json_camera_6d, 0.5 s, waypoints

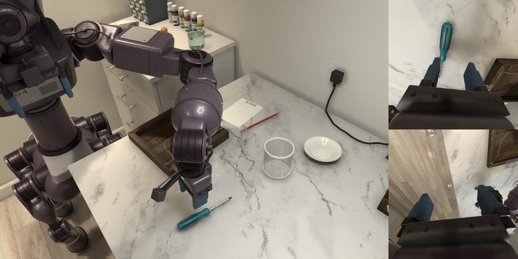R -328 -66 634, 10 75 66, 81 -45 39, 94. L -2 165 747, 4 74 67, -54 -55 64, 52. Camera 694, -10 -75 -66
{"right": {"position": [-0.328, -0.066, 0.634], "rotation": [-0.583, -0.490, 0.648, 0.806, -0.450, 0.385], "gripper": 0.094}, "left": {"position": [-0.002, 0.165, 0.747], "rotation": [-0.840, 0.386, -0.381, -0.541, -0.546, 0.640], "gripper": 0.052}}

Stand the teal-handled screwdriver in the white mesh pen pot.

{"right": {"position": [-0.327, -0.065, 0.634], "rotation": [-0.583, -0.491, 0.647, 0.806, -0.450, 0.385], "gripper": 0.094}, "left": {"position": [-0.015, 0.176, 0.721], "rotation": [-0.855, 0.403, -0.326, -0.509, -0.530, 0.679], "gripper": 0.052}}
